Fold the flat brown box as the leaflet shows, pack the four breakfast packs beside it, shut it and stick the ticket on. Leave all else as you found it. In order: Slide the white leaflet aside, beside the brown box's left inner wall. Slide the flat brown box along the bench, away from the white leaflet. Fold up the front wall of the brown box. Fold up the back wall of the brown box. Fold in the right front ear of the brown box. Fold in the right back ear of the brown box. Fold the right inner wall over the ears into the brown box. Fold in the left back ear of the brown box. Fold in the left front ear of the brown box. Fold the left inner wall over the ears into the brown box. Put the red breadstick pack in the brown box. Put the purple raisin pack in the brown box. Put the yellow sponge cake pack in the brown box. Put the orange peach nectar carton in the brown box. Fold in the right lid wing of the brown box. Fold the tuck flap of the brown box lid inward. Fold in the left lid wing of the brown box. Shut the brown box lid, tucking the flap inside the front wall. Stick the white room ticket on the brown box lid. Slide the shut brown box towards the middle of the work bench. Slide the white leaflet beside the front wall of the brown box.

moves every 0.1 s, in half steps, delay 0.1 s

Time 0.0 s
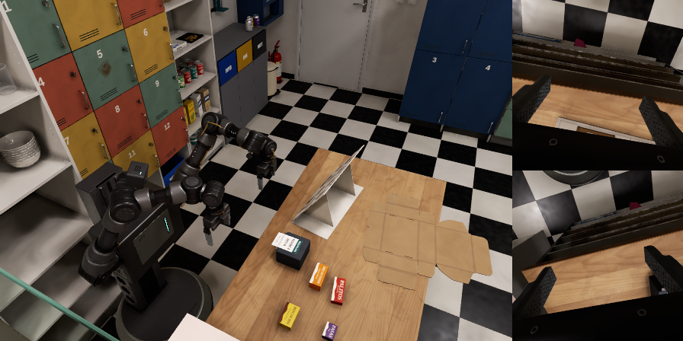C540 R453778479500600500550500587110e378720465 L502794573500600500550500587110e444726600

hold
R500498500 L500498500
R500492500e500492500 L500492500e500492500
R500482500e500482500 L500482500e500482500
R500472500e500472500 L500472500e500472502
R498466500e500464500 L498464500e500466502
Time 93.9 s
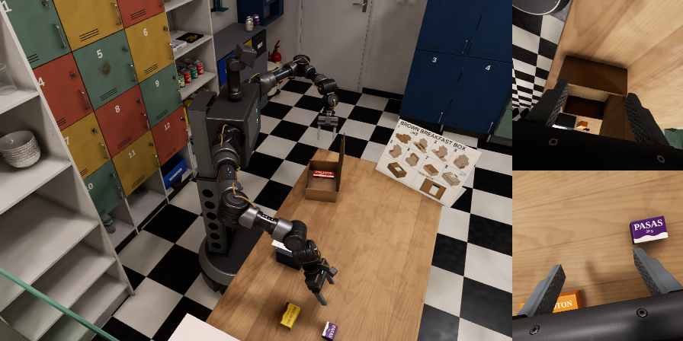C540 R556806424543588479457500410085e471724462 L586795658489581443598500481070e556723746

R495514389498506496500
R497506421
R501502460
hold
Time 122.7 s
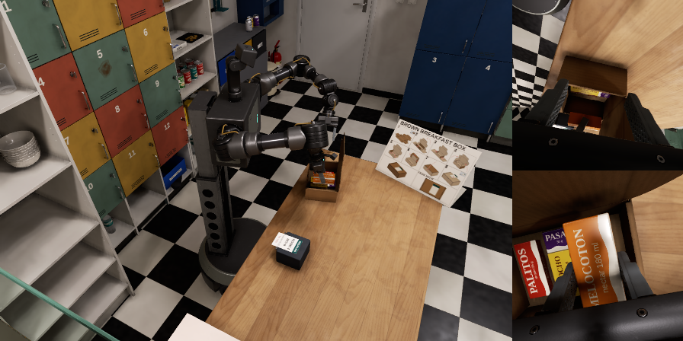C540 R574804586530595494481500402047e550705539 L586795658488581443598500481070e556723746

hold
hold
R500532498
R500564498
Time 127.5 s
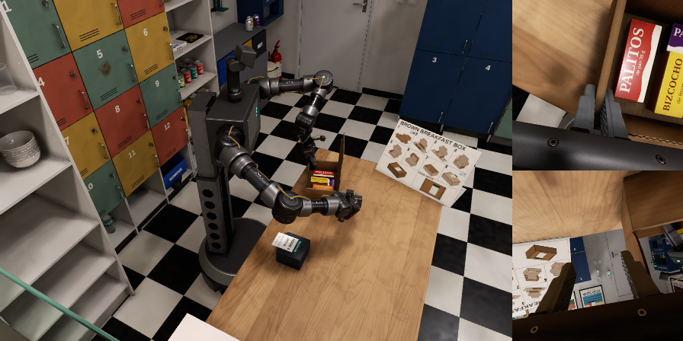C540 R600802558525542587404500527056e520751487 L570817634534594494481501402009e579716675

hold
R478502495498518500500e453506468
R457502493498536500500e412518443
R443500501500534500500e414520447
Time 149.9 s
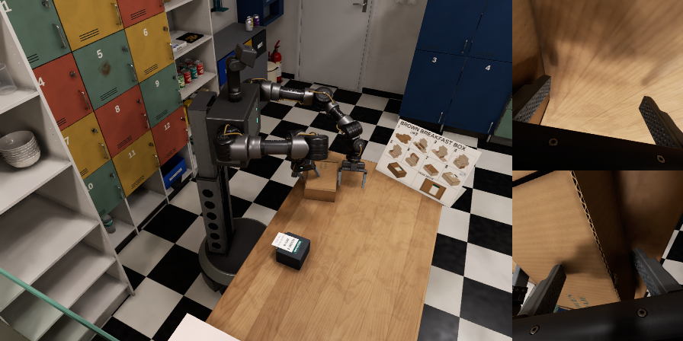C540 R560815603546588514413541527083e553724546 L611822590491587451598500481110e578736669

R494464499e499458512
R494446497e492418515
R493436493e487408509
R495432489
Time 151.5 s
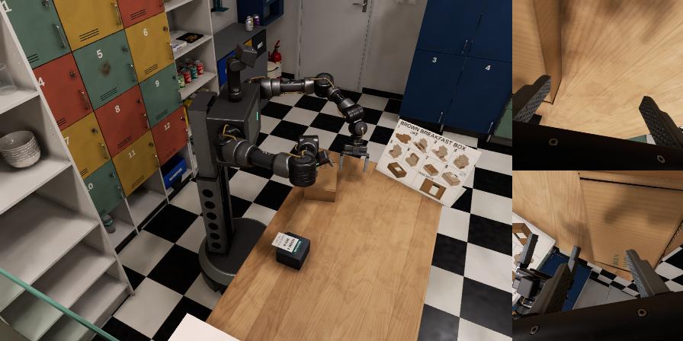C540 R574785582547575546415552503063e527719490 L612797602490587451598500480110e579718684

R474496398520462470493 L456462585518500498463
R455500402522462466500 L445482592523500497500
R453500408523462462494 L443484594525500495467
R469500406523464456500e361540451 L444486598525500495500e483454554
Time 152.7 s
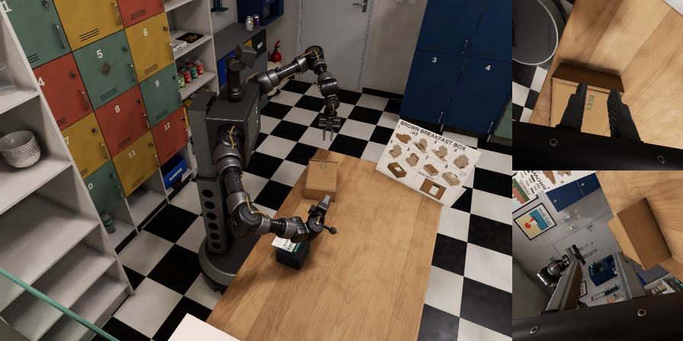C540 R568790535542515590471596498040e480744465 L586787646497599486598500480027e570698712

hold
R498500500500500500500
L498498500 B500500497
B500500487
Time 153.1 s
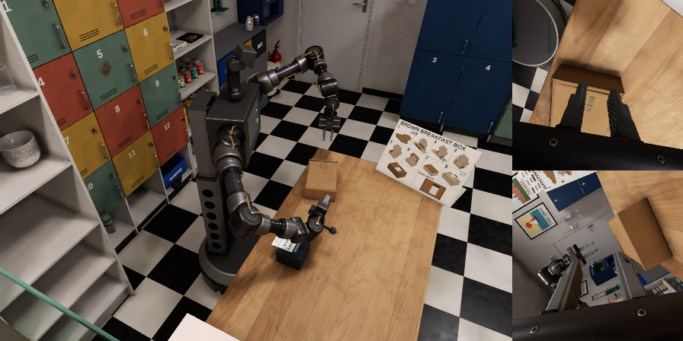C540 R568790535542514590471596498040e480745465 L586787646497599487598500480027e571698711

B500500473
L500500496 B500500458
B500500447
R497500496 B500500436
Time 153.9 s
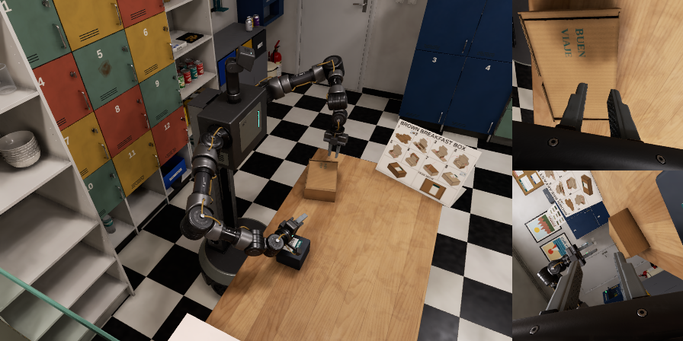C540 R534790504568515572472596507040e428745465 L586787603493599488587500450027e593698669

L500500500500502500500 B500500429
B500500437
L502498502500500500500 B500500446
B499500458
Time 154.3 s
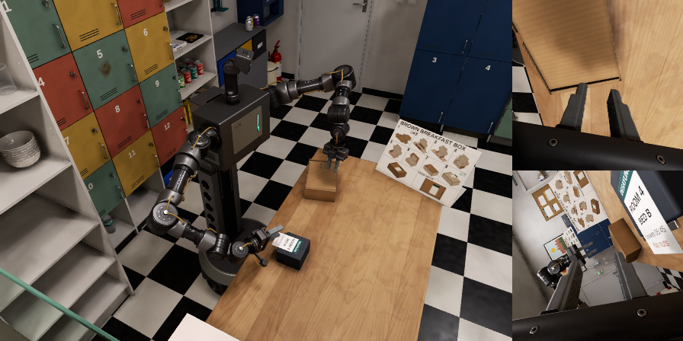C540 R509790491580515558474596513040e399745473 L580787578491599490575500434027e599698642

L500500502 B499500471
R504500502 L502500504 B500500486
R506498503
L504502502
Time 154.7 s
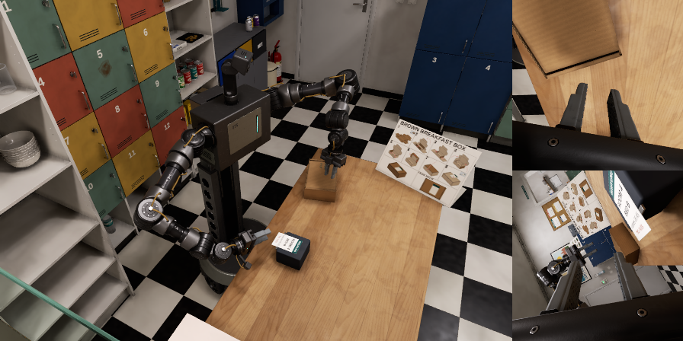C540 R502790488583514553474596514040e391745477 L577786572491599491572500430027e600698635

L502502502
hold
hold
hold
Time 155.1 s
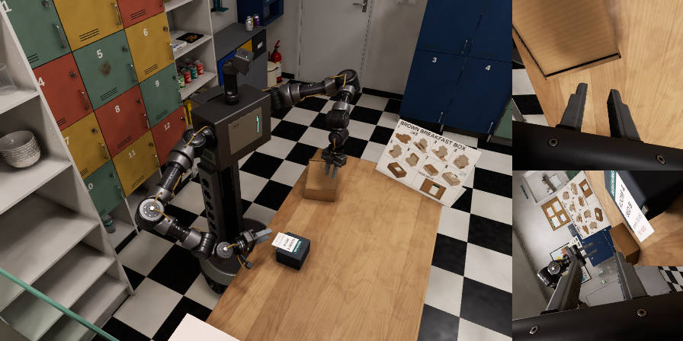C540 R503790488583515553474596514040e391745476 L577787572490599491572500430027e600698635

hold
R501528506498500496497
R499556510495498493500
R498574514495498491500
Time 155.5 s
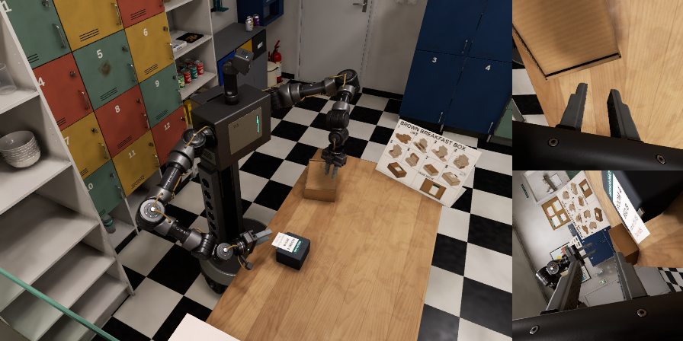C540 R503796490583513554476596512037e393748476 L578787573490599490572500430027e600698635

R499570510495500491497
R499566512495500491500
R503552510495500493496
R516532516
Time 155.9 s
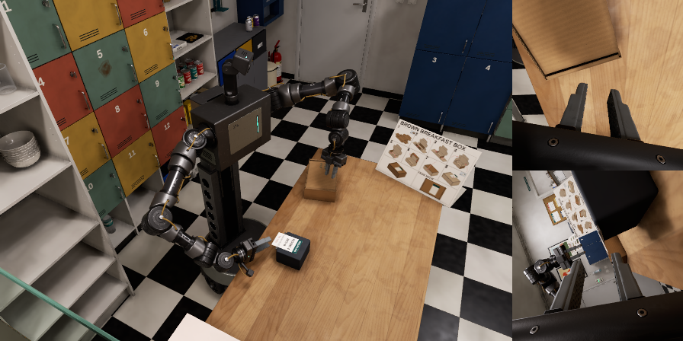C540 R503808491584510554482598509030e396755477 L578787572490599491572500430027e600698635

R528512519500500498500
R536502522
R534500520500500500490
R524496515
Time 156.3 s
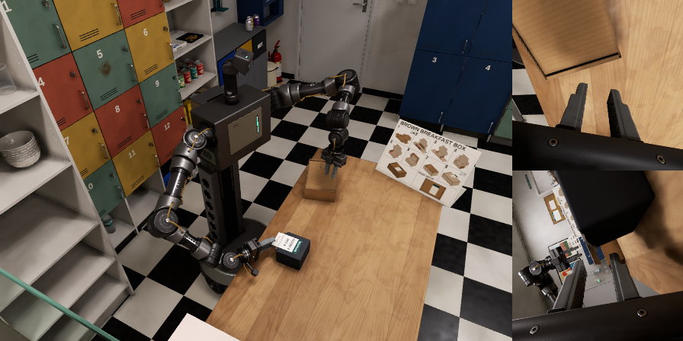C540 R508811495584509554483598509023e400759478 L578787572490599491572500430027e600698635

R515494508500500500490
R506492503
R502492500
R500494498
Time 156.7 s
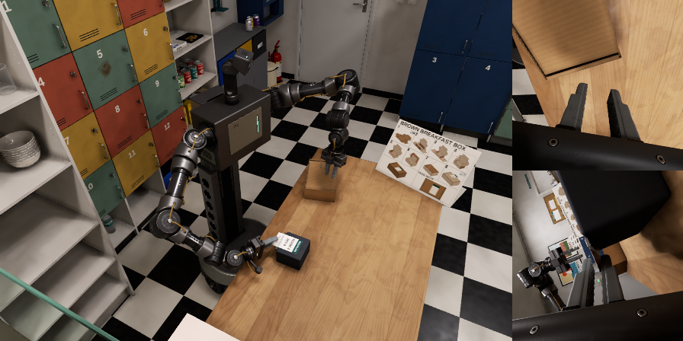C540 R511809497584509554483598509010e403759477 L578787572490599491572500430027e600698635

hold
R500498500
R500500500500500500490
hold
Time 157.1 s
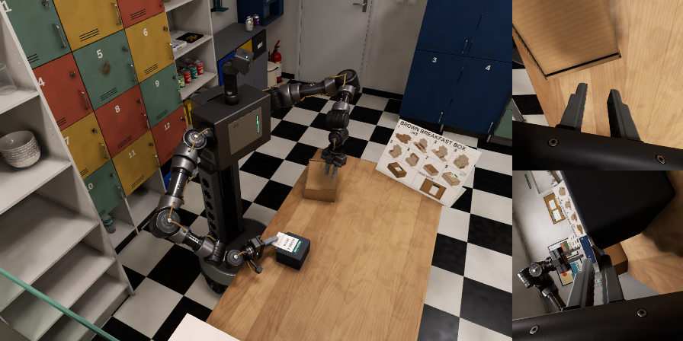C540 R511809497584509554483598509010e403759477 L578787572490599491572500430027e600698635

R500500502
hold
R496498503
R489496507
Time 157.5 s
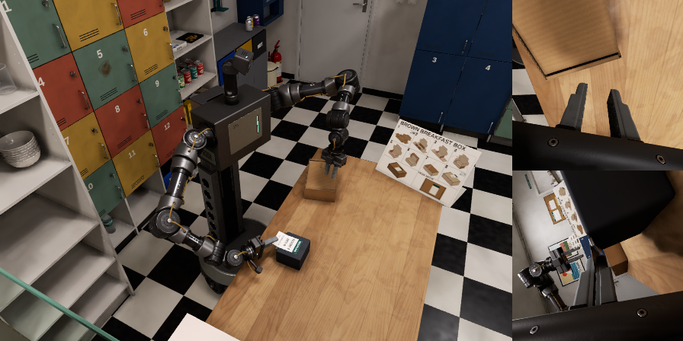C540 R511809497584509554483598509000e402759477 L578787572490599491572500430027e600698635

R476490513500500502500
R466480518501500506500e470470498
R461460522503498506500
R461436520503500506500
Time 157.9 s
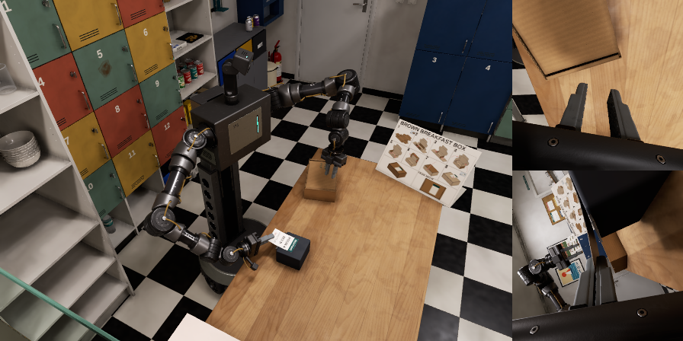C540 R505805500583511554480597510000e396754477 L577787572490599491572500430027e600698635

R470418517503500504500
R478410512503500504500
R489428509
R496462503
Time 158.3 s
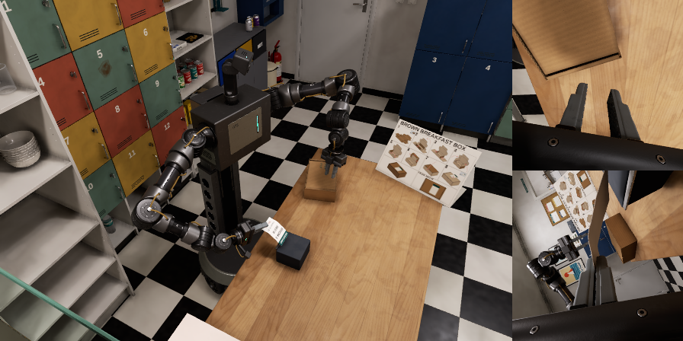C540 R500788502583513554477597512000e386744478 L577787573490599491572500430027e600698635

hold
hold
hold
B500500501
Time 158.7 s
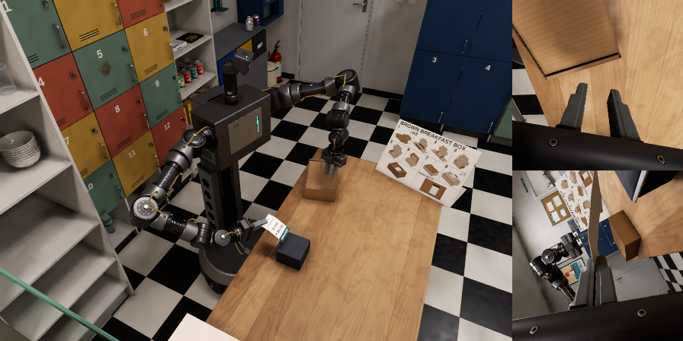C540 R500787502583513554477597512000e386744478 L578787572490599491572500430027e600698635

B500500507
B500500520
R502500500 L502500502 B500500535
R504498502 B500500549
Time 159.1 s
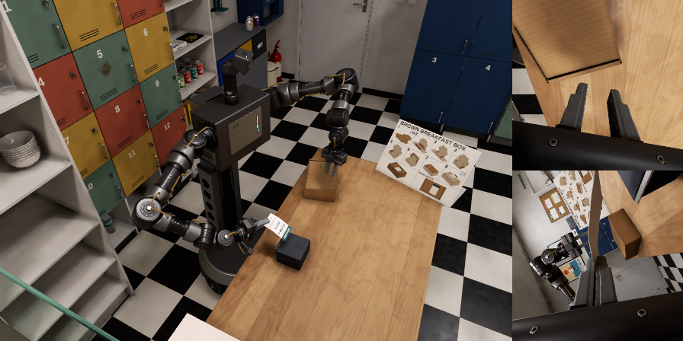C540 R504787504581513557477597511000e389744477 L579787577491599490574500433027e599698638

R505498505 B500500560
R503498504500498500500 L502500504 B500500568
B500500573
R500500500 B500500576
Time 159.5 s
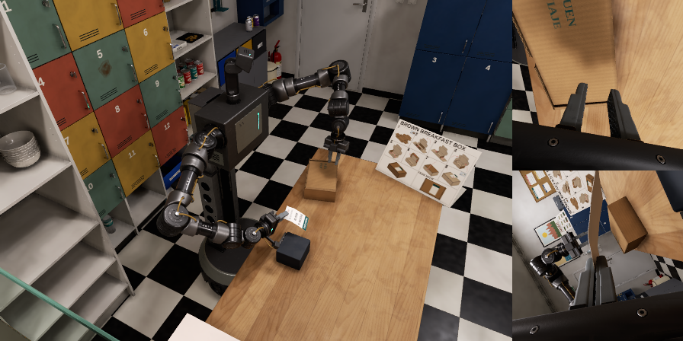C540 R525787515569513571475597507000e415744468 L586787600493599489585500447027e595698663

B500500576
B500500573
L500500502 B500500565
B500500556
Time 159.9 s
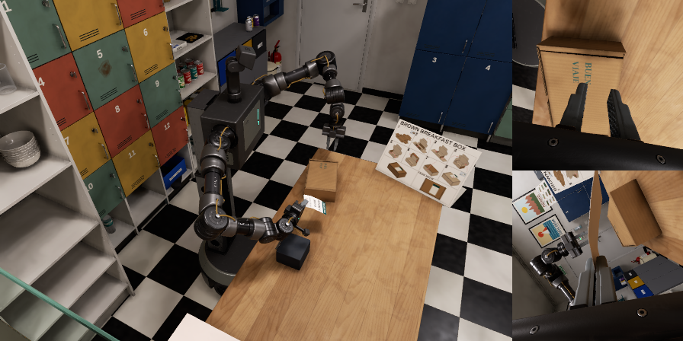C540 R549787535550513586474597501000e457744463 L588787632495599487595500469027e580698698

B500500546
L498500496 B500500533
R498500498 B500500517
R498500496
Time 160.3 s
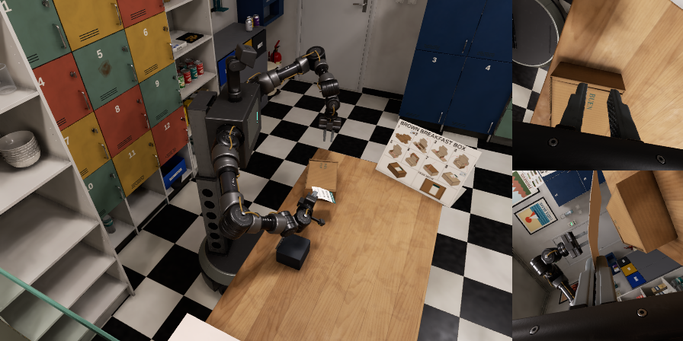C540 R558787545541513590474597498000e474744464 L586787646497599487598500479027e571698711

R497500496500502500500 L500498496
hold
hold
L500500502
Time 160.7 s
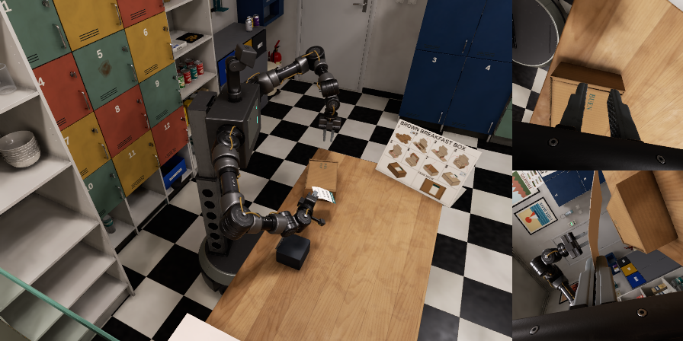C540 R557787544542513590474597498000e473744464 L586787645497599487598500479027e572698710

hold
hold
hold
R507494539500506504500
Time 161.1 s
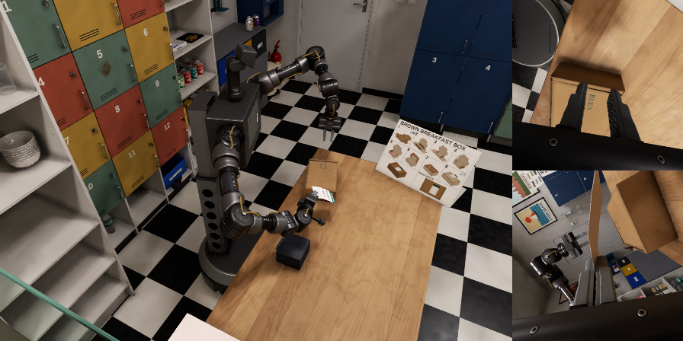C540 R557787545542513590474597498000e473744464 L586787645497599487598500479027e572698710

R517490579499510508500
R522488601499512510500
R522488601499514510500
R520488599499514510500
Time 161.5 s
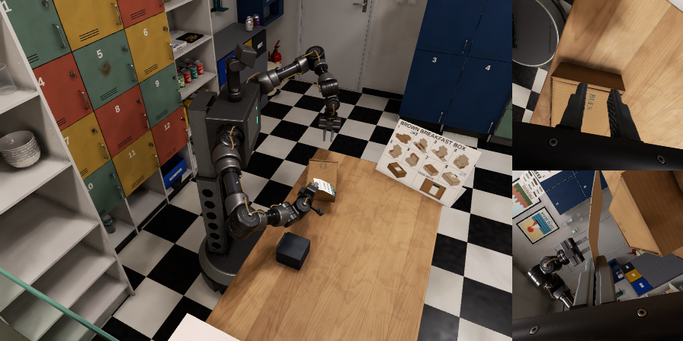C540 R560785560547516587469595500000e478746465 L586787645497599487598500479027e572698710

R521488597501514508500e571524527
R527496596501514508500
R531504594501516508500
R525520594501516508500
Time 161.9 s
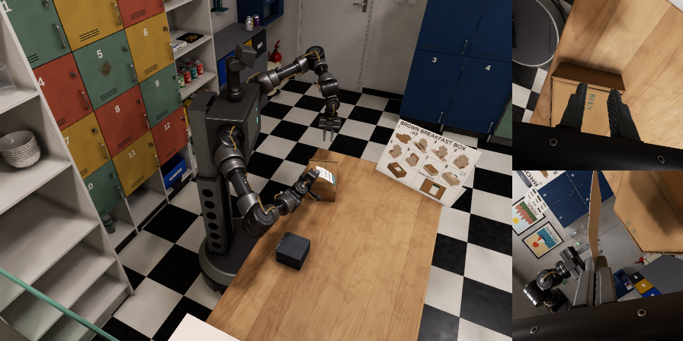C540 R565784580554519582463593503000e493752471 L586787645497599487598500479027e572698710

R516532588501514508500
R508534571501512506500e552554553
R504528551502508504500
R501516524500506502500
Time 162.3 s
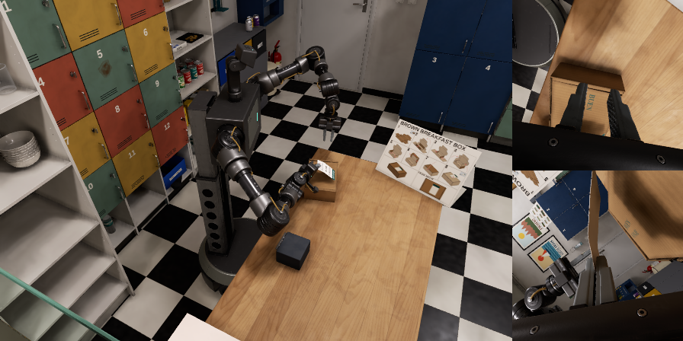C540 R568790598561521577459591508000e508765484 L586787645497599487598500479027e572698710

hold
R500500500500500500500
hold
hold
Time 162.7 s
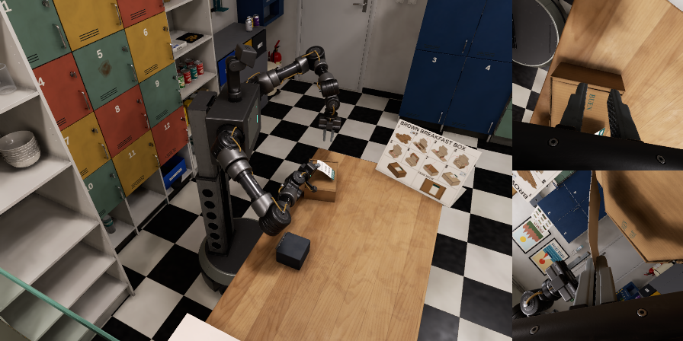C540 R568791599561521576458591508000e508766485 L586787645497599487598500479027e572698710

L496504453
R500502500 L489506404
R501514494 L485508373
R501528488500502500500 L487508374e513504387
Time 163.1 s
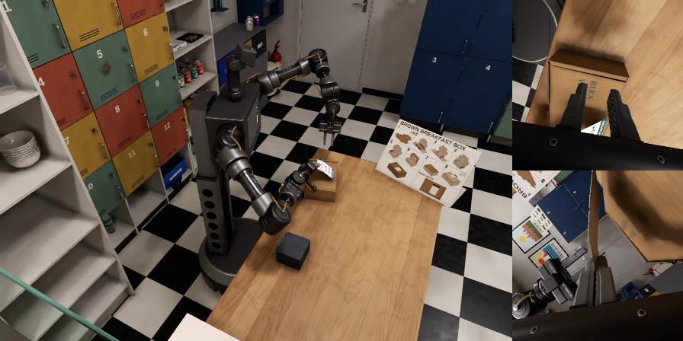C540 R568791599561521576458591508000e508766485 L585787633497599487598500479027e574698702

R493534493 L486512378498498500500e507508388
R484534502 L483520385e501516387
R481536506 L482540395
R483538506 L483560407
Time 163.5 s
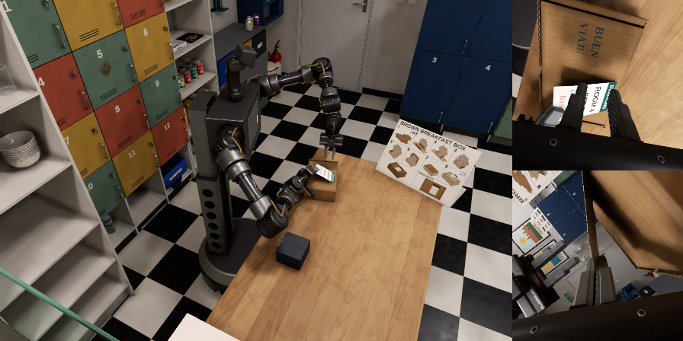C540 R566799598562522575459591508000e505772486 L582792606497599487598500480027e576702673

R488538503 L488570434
R490540503 L492566465
R494538501 L499558490
R502514502 L502550498
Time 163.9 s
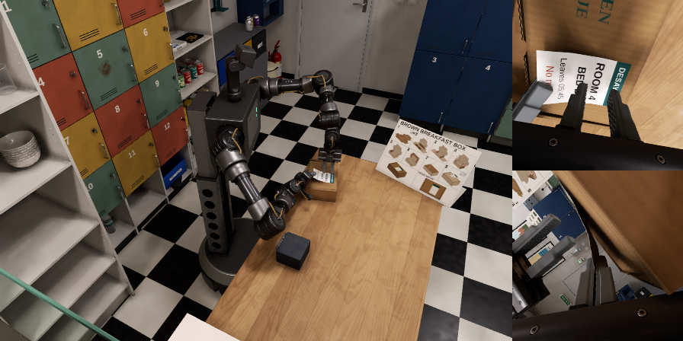C540 R564806599562523575458590507000e503776487 L580806596497599486598500480027e577713662

L502536500
R504502500502500498512 L500526500
R504498500
R506492499
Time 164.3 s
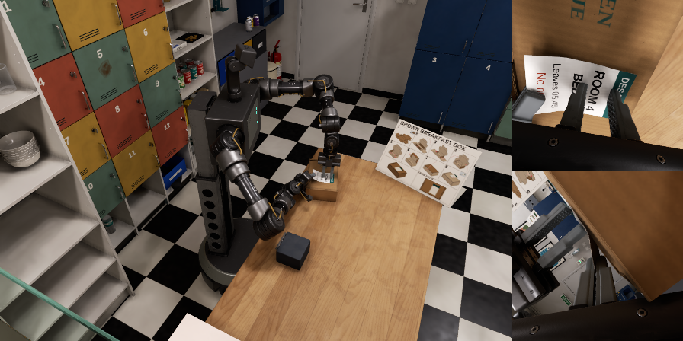C540 R564807599562523575457590507004e503776487 L580810596497599486598500480027e577716662

hold
R502494498 L500512500
R493498491
R484500478
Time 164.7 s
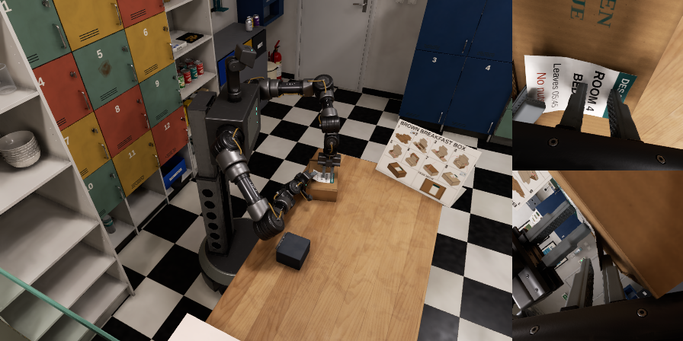C540 R564805598563522575458591508012e502776487 L580810596498599486598500480027e577716662

R470498460e464480467
R464496445500500502513e455468458 L500510502
R486492430498504518500 L496496502
R518492420494508536525 L487484505
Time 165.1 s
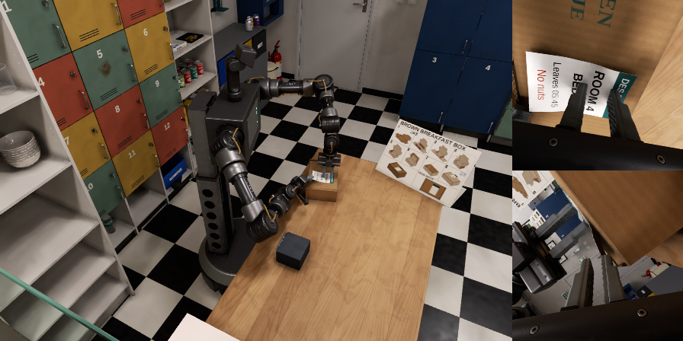C540 R558805587562525574455589508020e494769479 L580810596497599486598500480027e577716662

R537486410488512547500 L459482509e499476510
R533484407486514551514 L435490518e499484508
R525478410486518551500 L442504515
R517476409486522551513 L465514508
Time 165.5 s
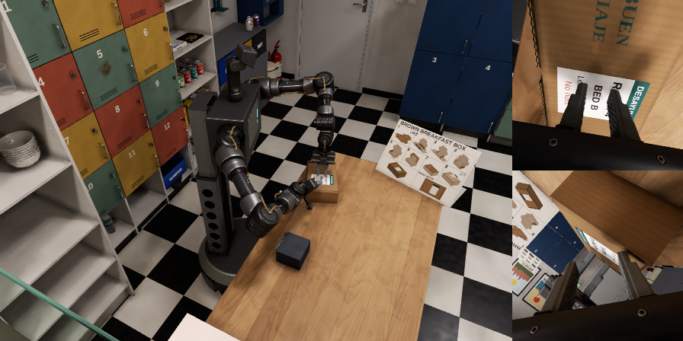C540 R564802572557548567431572507049e495753472 L571808599497599486598500480027e577713663

R508474416484526548500 L488522501
R501472422482528548512e520404498 L498522500
R490470428480528546500 L502514502
R484470434481528544506 L500510502
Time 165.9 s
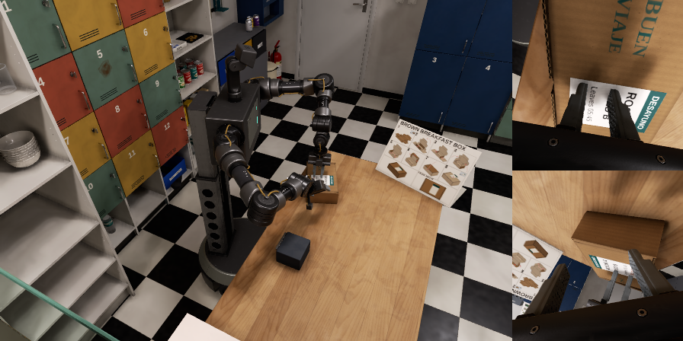C540 R565795553546575548412544516074e498729470 L568810599498599486598499480026e578715663

R484476446484526536500 L502492502
R491482461487520527500 L503470506502500502515
R494490479492510515500 L511446529
L519434557500500500531
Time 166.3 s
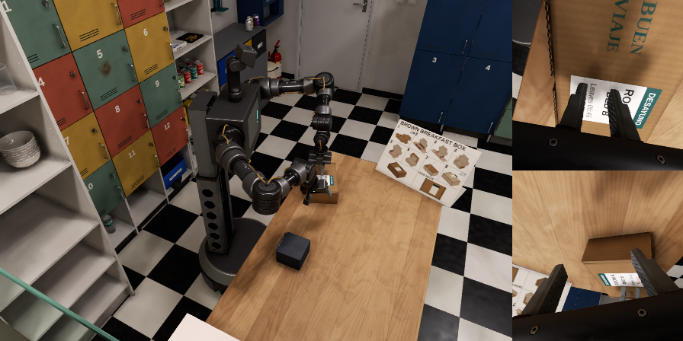C540 R563792544537586535408529526080e500720471 L569807600497599486598500480027e577713664

L524432573
L525434576500500500528
L525436574e490448581
L524438569500500500509e485450575
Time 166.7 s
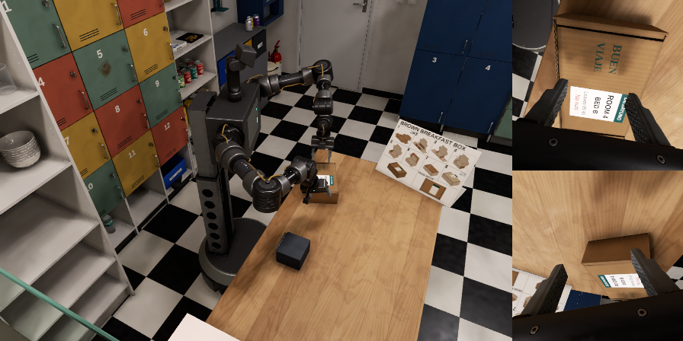C540 R563791544536587534408528526080e501719472 L574791616497599486598500480073e577701683

L519446557
L513460542
L507480523
L503494508
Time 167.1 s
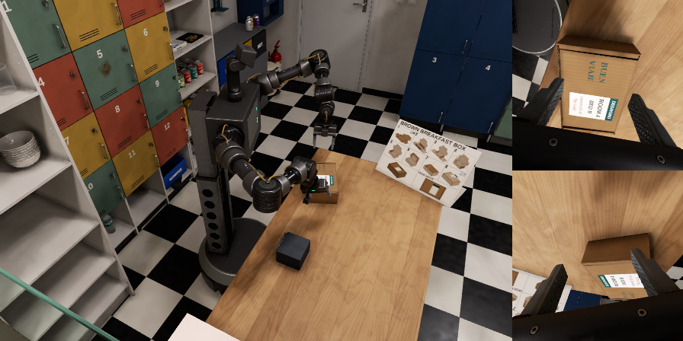C540 R562791544536587534408528526080e501719472 L577783625498599486598499480081e574696692

hold
hold
hold
hold
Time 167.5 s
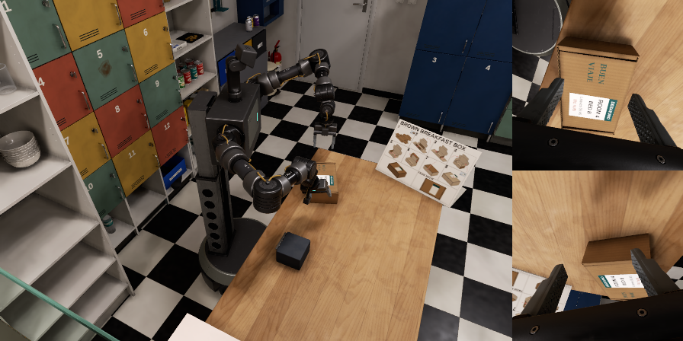C540 R563791544536587534408528526080e501719472 L577783625497599486598500480081e574695693

R504512519485470490486 L496518520497530492485
R506524537470440482471e551494528 L490538537494560483471
R506530547462424477500 L486548551495574477500
R504528549462424477471 L488548551495574477461e500524550
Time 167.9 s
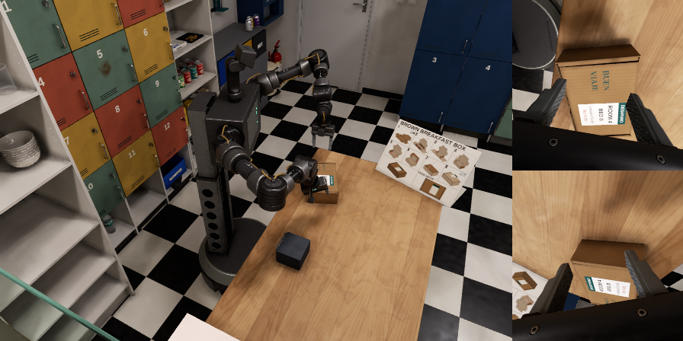C540 R563795549534588532409539489051e509719476 L575789631502599484585490449061e574699700

R501532544462422479500 L491546545497574475500e501526544
R500536536464422482484 L494550534497574475476e501534538
R500544530466422482500 L500556520499574474500
R501546526466420482486 L503562508501574472486
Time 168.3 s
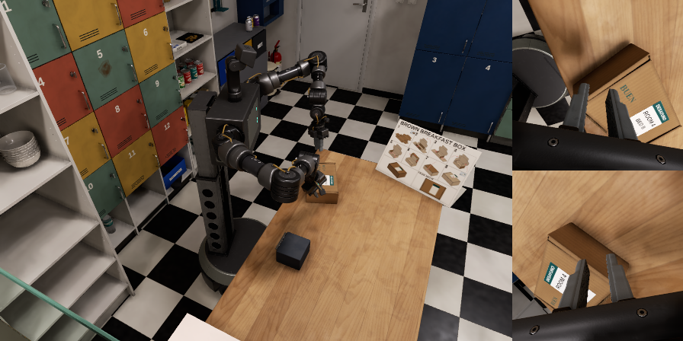C540 R564801557531591527432541440021e518719483 L574798638509597479552478417022e574703707

R501550524466420484500 L496566498503574472500
R502548520469422486492 L487562488503570472492
R500540514475436489500e531512530 L484550486503558476500
R499528508483454490500 L485534488502542482500
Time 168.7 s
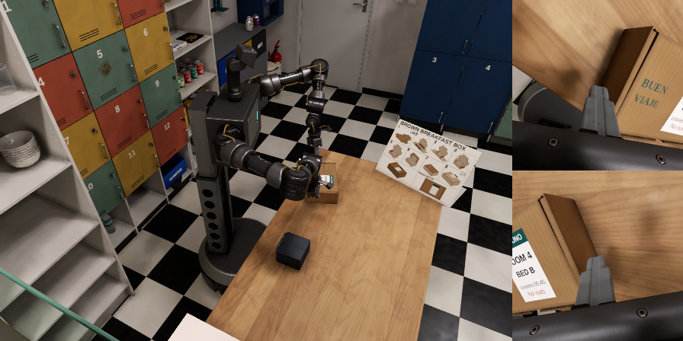C540 R564812562527594523484527405000e528724492 L572812637516595475496475403000e577716706

R499514506491474495500 L493518493501524490500
R500504504496490498500 L496506498
R500500500 L500500500
R498500500500500500500 L500500502500500500500
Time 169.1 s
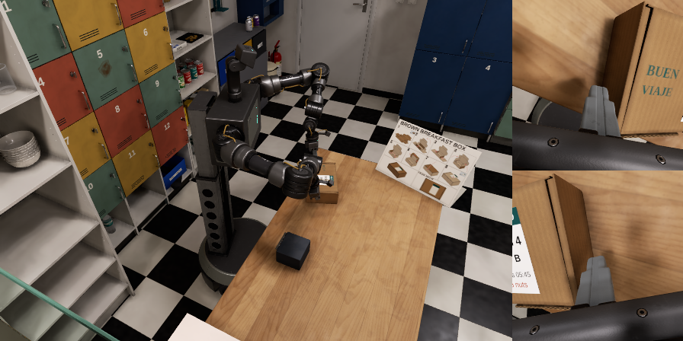C540 R564814563527594521496523403000e529725493 L571814636518595474485476404000e577719706

hold
R500500500
R502510504 L499510494
R502526514 L498526486e507518477
R502534520 L498534480e508520471
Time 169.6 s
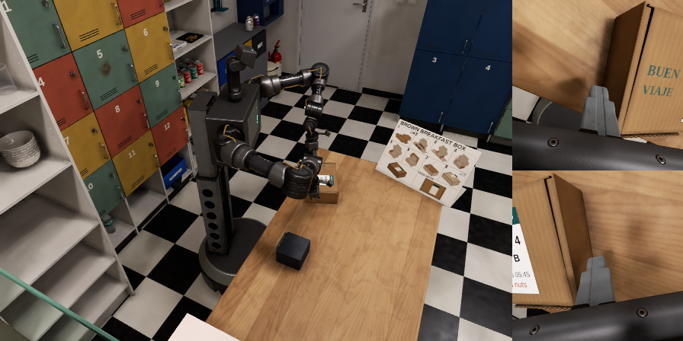C540 R564815563527594522496523403000e529725493 L571815636518595474485476404000e578720705

R502524516 L498524484e505514478
R501510512 L497510488e504510484
R501500510 L497500490
R506498499500502498500 L506498483500502496500
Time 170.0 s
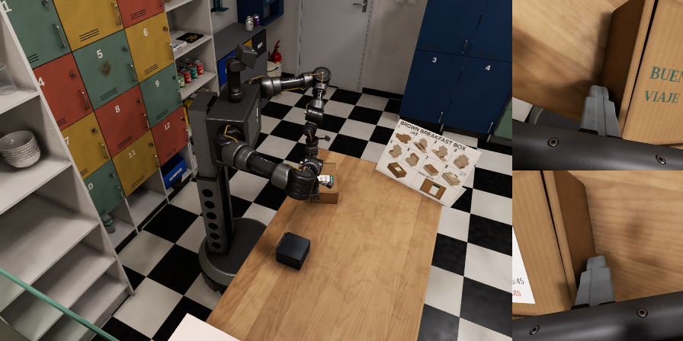C540 R564820566527594522496523403000e532729497 L571820632518595474485476404000e579723700

R517500476500504498500 L524500467499504492500
R532500453501506494500 L545500445497506488500
R544500435499506492500 L559500424496506485500
R551500426499508490500 L568500415496508481500
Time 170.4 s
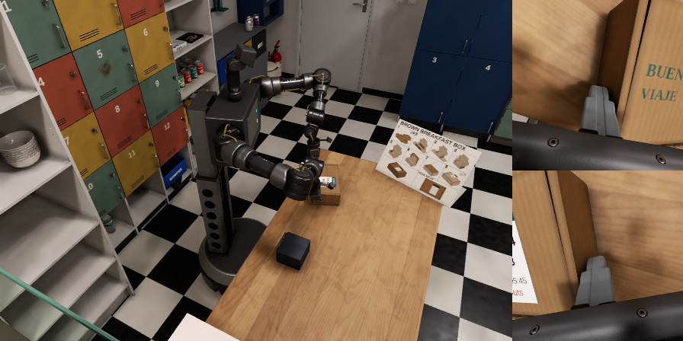C540 R567820562529594520494523403000e530729494 L575820627522594473481477404000e580723696

R552500422499508490500 L571500412494510479500e503510440
R551500424499510490500 L571500412494510479500e501510438
R551500424499510490500 L571498412494508479500e499512437
R553500424497508488500 L571498412494508479500e497518441
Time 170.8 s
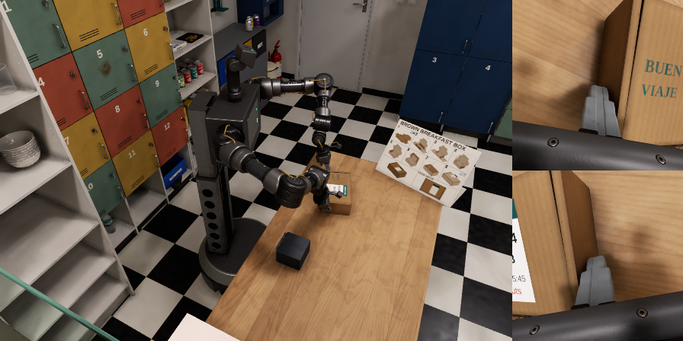C540 R577820546536592517490522403000e523730486 L590820611532590470473478406000e580725684

R553500424497508488500 L571498412492510479500e496518445
R551500426497510488500 L569498412492510479500e495518443
R551500424498510486500 L569498412492510479500e491522443
R551500424498508486500 L569498410492510479500e489520438
